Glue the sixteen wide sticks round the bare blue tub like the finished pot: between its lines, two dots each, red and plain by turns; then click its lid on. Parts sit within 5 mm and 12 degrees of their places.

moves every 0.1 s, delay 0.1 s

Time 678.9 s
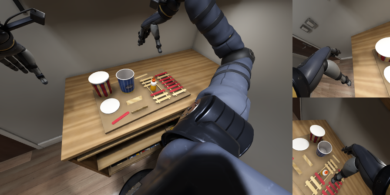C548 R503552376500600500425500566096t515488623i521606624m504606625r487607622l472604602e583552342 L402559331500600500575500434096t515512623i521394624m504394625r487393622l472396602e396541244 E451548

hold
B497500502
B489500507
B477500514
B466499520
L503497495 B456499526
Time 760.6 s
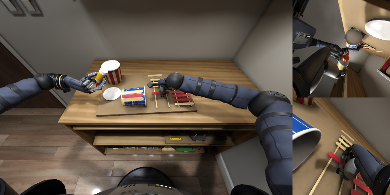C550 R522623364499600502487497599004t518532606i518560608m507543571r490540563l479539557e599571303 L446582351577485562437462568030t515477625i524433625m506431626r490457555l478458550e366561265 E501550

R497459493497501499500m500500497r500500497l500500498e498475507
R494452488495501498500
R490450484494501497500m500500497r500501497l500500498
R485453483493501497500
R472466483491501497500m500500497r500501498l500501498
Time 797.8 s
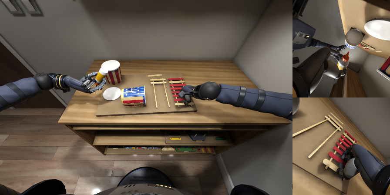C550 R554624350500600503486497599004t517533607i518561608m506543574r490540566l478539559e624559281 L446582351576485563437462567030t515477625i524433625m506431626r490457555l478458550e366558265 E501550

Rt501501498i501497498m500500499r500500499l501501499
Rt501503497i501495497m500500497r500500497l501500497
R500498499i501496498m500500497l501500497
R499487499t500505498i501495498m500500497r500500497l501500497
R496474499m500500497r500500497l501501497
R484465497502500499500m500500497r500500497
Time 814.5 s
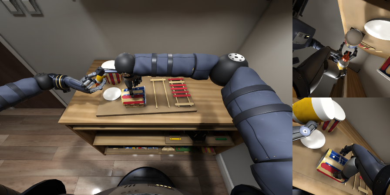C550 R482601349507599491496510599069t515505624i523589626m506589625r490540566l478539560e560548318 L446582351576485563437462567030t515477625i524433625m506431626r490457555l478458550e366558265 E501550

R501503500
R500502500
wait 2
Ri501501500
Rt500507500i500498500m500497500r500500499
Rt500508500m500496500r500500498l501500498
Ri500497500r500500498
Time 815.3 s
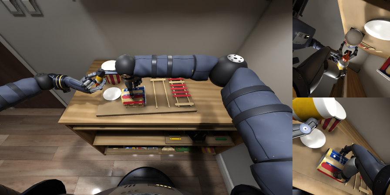C550 R482602349507599490496510599070t515504624i524590626m506589625r490540566l478539560e560549318 L446582351576485563437462567030t515477625i524433625m506431626r490457555l478458550e366558265 E501550

Rt501507500i500497500m500495499r500501498l500500498
Rt501507500i500497500m500494499r500501498
Rt501500500i500499500m500499500r500500502l500500502
Rt500499500r500500502l500500502
Rr500500502
Rr500500501
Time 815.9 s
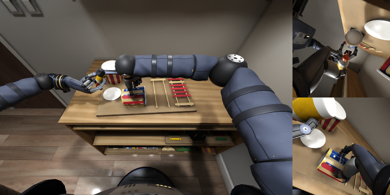C550 R482602349507599490496510599066t515506624i524587626m506587625r490541565l479539559e560549318 L446582351576485563437462567030t515477625i524433625m506431626r490457555l478458550e366558266 E501550

Rt500501500
Rm500499500
Ri500499499
Rt500502500
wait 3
R500502500t500504500i500497500m500498500
Rt500509500i500494501m500496500r500500499l501500499
Rr500500498l501500498
Rr500500497l500500498
Rt501508500l500500498
Rr500500498
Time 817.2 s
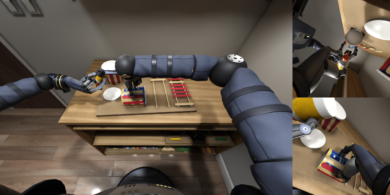C550 R482602349507599491496510599063t515508624i524585626m507586625r490541563l479539557e560549318 L446582351576485563437462567030t515477625i524433625m506431626r490457555l478458550e366558266 E501550

hold
Rl500501499
hold
hold
Rr500501499
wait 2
R500500500
hold
Rt501508500i500495500m500496500
hold
Rt501505500i500497500m500497500
R501502499t500501500i500499500m500499500
R501499499t500499500i500501500m500501500
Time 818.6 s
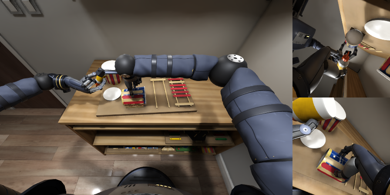C550 R482602349507599491496510599060t515509624i524583626m507585625r490541561l479540555e560549318 L446582351576485563437462567030t515477625i524433625m506431626r490457555l478458550e366558266 E501550

R502488501t500498500i500503500m500502500
R508477502t500496500i500504500m500504500
R526477503501500500500t500491500i500508500m500508500r500500501l500500501
R544484503t500490500i500509500m500509500r500499503l500500502
R553490503i500507500e551495490
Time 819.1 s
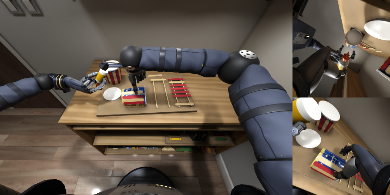C550 R490594350507599491496509600074t515503624i524591626m507592626r490541562l478540556e566546317 L446582351576485563437462567030t515477625i524433625m506431626r490457555l478458550e367558266 E501550

R555496504r500499503l500500502e552496486
R553503505501499501500
R551510505502498501500
R551515506503497502500r500500501l501499501
R551518507503497502500e546512473
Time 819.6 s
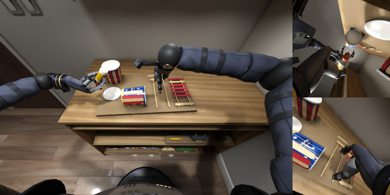C550 R518595353506600494494506600084t515497624i524596626m507596625r491540565l478540558e593546309 L446582351576485563437462568030t515477625i524433625m506431626r490457555l478458550e366558265 E501550

R551520508503497502500l500499501e544511470
R550520508504497502500e540512467
R549519507504497502500e536512466
R546518507503497502500e531510467
R538514506502497502500e523505473
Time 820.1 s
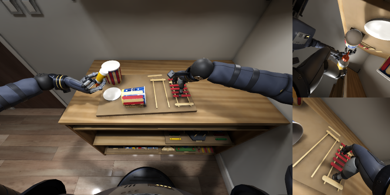C550 R545606357502600501488499599084t515497624i524596626m507596625r491540566l478539560e616553292 L446582351576485563437462568030t515477625i524433625m506431626r490457555l478458550e366558266 E501550

R526510504502498501500
R513505502
hold
hold
hold
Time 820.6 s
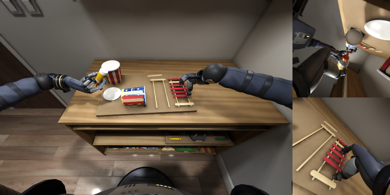C550 R555610359500600503485497599084t515497624i524596626m507596625r491540566l478539560e623555284 L446582351576485563437462567030t515477625i524433625m506431626r490457555l478458550e366558265 E501550

hold
Rt500499500i498502500m499492499
Rt500496500i495505499m498469489
Rt500493499i493508498m499456471
Rt500492499i493507498m500461459
Rm503480467
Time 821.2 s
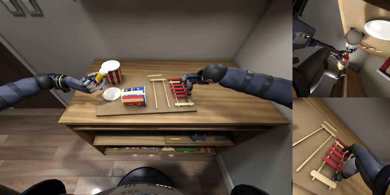C550 R555610359501600503485497599072t515492624i518603624m503555604r491540566l478539560e623555284 L446582351576485563437462567030t515477625i524433625m506431626r490457555l478458550e366558265 E501550

Rm501494483
Rm500498493
Rm500500494
Rm500500496
R500501500t500508502i500493502
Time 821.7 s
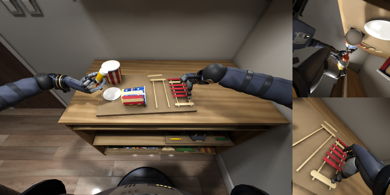C550 R555609359501600503485497599072t515488623i515605624m506543577r491540566l478539560e623555284 L446582351576485563437462567030t515477625i524433625m506431626r490457555l478458550e366558265 E501550

R500511499500500501500t500516501i500483499
R499523499t500515499i500484497
R500527500t500510495i500488490
R500524500t500509490i501488485
R500515499t501511485i502489488
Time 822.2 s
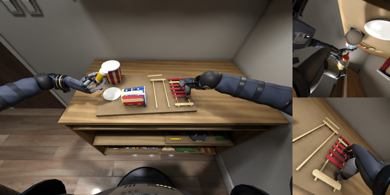C550 R555619358500600503485497599042t515506621i515584617m506544575r491540566l478539560e622558284 L446582351576485563437462567030t515477625i524433625m506431626r490457555l478458550e366558265 E501550

Rt501511487i502490493
Rt501512492i501491498
Rt501509497i501489499
Rt501511499i500495500
Rt501507500i501496500
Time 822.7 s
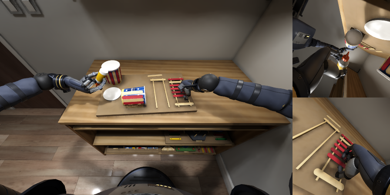C550 R555621358500600503485497599018t517523606i517568608m506544575r491540566l478539560e622560284 L446582351576485563437462567030t515477625i524433625m506431626r490457555l478458550e366558265 E501550

Rt500505500
Rt500497499i501495498m500500499
Rt500497500i500499500m500500499
Rt500500499i500498500
Rt500501500i499501501m500500501
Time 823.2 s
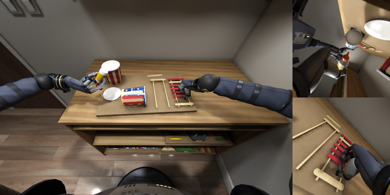C550 R555621358500600503485497599011t517527606i518562607m506543574r491540566l478539560e622560284 L446582351576485563437462567030t515477625i524433625m506431626r490457555l478458550e366558265 E501550

R500504501t500502499i500498499m500500501
R500509501500501500500t501507498i501494497m500500497r499500498l501501498
R500509500t500500501i500499500m500501500r499500500l501500500
R500506500t500500502i499503502m500500501
Ri499504502r500500501
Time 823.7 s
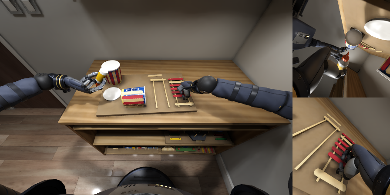C550 R555624359500600503486497599006t518531605i518560607m506544573r490540565l479539559e622561284 L446582351576485563437462567030t515477625i524433625m506431626r490457555l478458550e366558265 E501550

hold
Rt500503500i500496500
Rt500505500i501495500
Ri501495500
Rt500500499i500499499
Rt500502497i500496497m500500499r500501499l500500499
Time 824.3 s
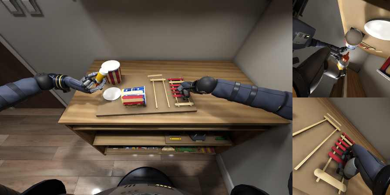C550 R555624359500600503486497599004t517533608i518560609m506543574r490540566l479539559e622562285 L446582351576485563437462567030t515477625i524433625m506431626r490457555l478458550e366558265 E501550

Rt501504497i501495497m500500497r500500497l500500497
R500499499
R499488499t500505498m500500497r500500497l501500497
R496475499499500500500m500500497r500500497
R485466497m500500497r500500497l501501498e496484508
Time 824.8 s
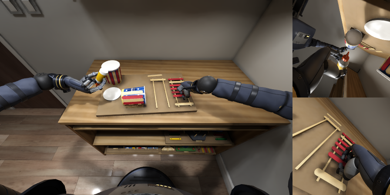C550 R554622359500600503486497599004t518532607i518560608m506543571r490540563l479539556e622561284 L446582351576485563437462567030t515477625i524433625m506431626r490457555l478458550e366558265 E501550

R473462496498500499500m500500497r500500497l500501498e487483518
R465462494497501498500e481482524
R462463494496501498500m500500497r500501497l500500498
R461466494496501498500
R459469493496501498500m500500497l500501498
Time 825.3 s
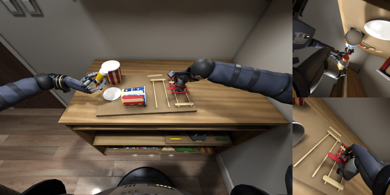C550 R540603356502600499487502599004t517532607i519560608m506543566r490540559l479540553e615552294 L446582351576485563437462567030t515477625i524433625m506431626r490457555l478458550e366558265 E501550

R455477493496501498500
R451485494495501498500m500501498r500501499e458486528
R448494495494501497500e453488527
R447499495494501497500e447492525
R447503496495501497500m500501500r499502499l500501499
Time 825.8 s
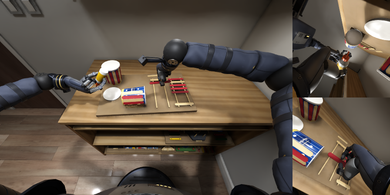C550 R515592352506599489490511599005t517532607i519560608m506544563r490541557l478541551e593545309 L446582351576485563437462567030t515477625i524433625m506431626r490457555l478458550e366558265 E501550

R448505497495501498500
R449507499495501498500
R452509500495501498500
R465514499497501498500
R482517498e479505502
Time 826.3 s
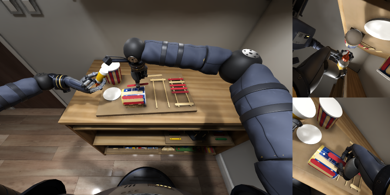C550 R487595351510597479492522597005t517532607i519560608m506545563r490543556l478542550e563545317 L446582351576485563437462567030t515477625i524433625m506431626r490457555l478458550e366558265 E501550

R494512498
R500504499500500501500
hold
R500499500
hold
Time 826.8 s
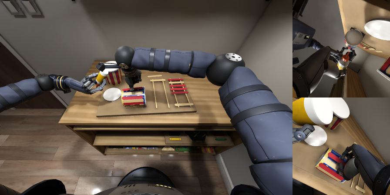C550 R482601350511597478493523597005t517532607i519560608m506545563r490543556l478542550e558548318 L446583351576486563437462568030t515477625i524433625m506431626r490457555l478458550e366558266 E501550

hold
hold
hold
R500503499
R501505498
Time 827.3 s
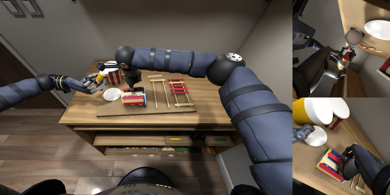C550 R482601350511597478493523597005t517532607i519560608m506545563r490543556l478542550e558548318 L446583351576485563437462567030t515477625i524433625m506431626r490457555l478458550e366558266 E501550

R501505498
R501504499
Rt501505497
hold
hold
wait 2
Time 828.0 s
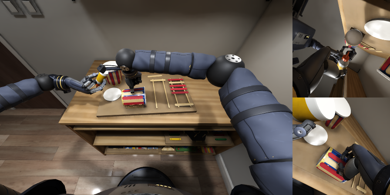C550 R482603350511597478493523597005t517532607i519560608m506545563r490543556l478542550e558549318 L446583351576485563437462567030t515477625i524433625m506431626r490457555l478458550e366558266 E501550

Rt501504498i500496498
Rt500501499i500499499
Rt500499500i500501500
Rt500497500i500502500
Rt500496500i500504500
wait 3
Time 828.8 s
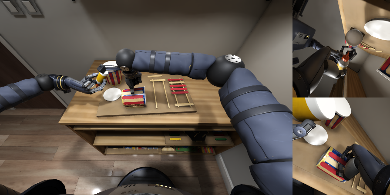C550 R482603349511597478493523597011t517529606i518563607m506545563r490543556l478542550e558549318 L446583351576485563437462567030t515477625i524433625m506431626r490457555l478458550e366558266 E501550

Ri500501500m500499504r500499502l500499501
R500497500i499501500m500498507r500498506l501498505
R500493501m500498507r500499504l500499504
R505485503501500502500m500500506r501497504l501499505
R513480504503501504500m500501504r500498504l500500503
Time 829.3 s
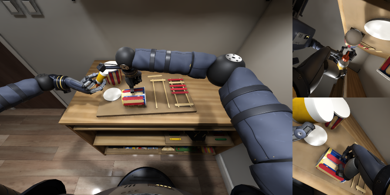C550 R483601350511597478493523597011t518528606i517565608m506543570r490541560l478540555e558549318 L446583351576485563437462567030t515477625i524433625m506431626r490457555l478458550e366558266 E501550

R530484502506502509500m500501503
R545490499509502513500m500500502r500500502l500500502
R552494498509502515500r500500502e573508481
R550494498509502515500r500501502e568508475
R539496498507502512500
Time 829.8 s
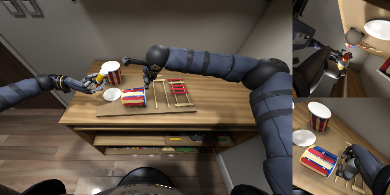C550 R502595351489599492493508599011t518528606i517565608m506543574r490539565l478540559e584549313 L446583351576485563437462568030t515477625i524433625m506431626r490457555l478458550e366558266 E501550

R527497498505501508500l501499501
R513499500
R504499500501500501500
R500500500
hold
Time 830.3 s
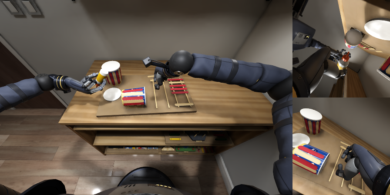C550 R511593351479598499494500600011t518528606i517565608m506543574r490540566l479539560e601552304 L446583351576485563437462567030t515477625i524433625m506431626r490457555l478458550e366558266 E501550

hold
Rt500498504i500503505m500500504
Rt500487514i500516516m499505523
Rt499472518i502530517m498528544
Rt501469512i505532509m497552543
Rt499474502i506521500m500548524
